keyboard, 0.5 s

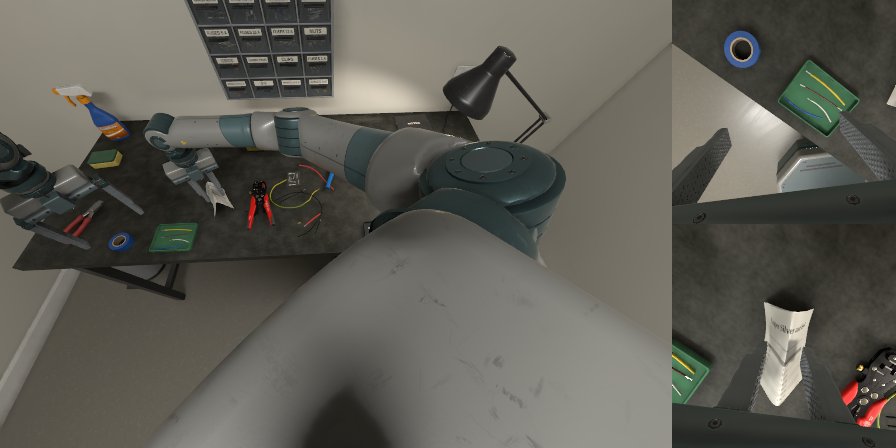R -424 639 470, 0 100 0, 84 0 54, 40. L -590 522 282, 0 100 0, 67 0 74, 128. Camera 692, 0 87 48, 100 0 0

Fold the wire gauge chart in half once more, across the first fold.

R> a1 r2 x40
